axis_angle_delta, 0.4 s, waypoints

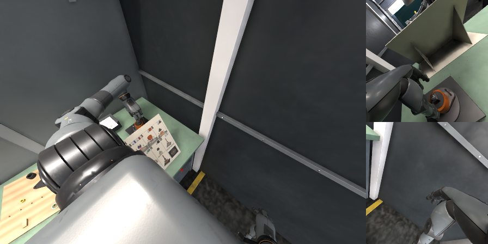R 293 -197 834, 1 1 -100, 100 0 1, 96, tips 17 -13 122, 29 106 123, 6 107 125, -18 107 121. L 306 619 931, 0 0 -100, -2 100 0, 50, tips 16 -5 126, 28 -92 127, 6 -50 103, -13 -41 66. Base. Head 40 52. Camera 108 49 1544, 48 40 -78, 64 -77 0

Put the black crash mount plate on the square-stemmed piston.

right position: 0.0 0.0 0.0; thumb: 0.0 0.0 0.0; index: 0.0 0.0 0.0; middle: 0.0 0.0 0.0; ring: 0.0 0.0 0.0
left gripper: 6.8; thumb: 0.0 1.7 -0.3; index: 0.1 -1.3 -0.3; middle: 0.0 0.6 -2.7; ring: 0.0 0.0 0.0
base: 0.0 0.0 0.0
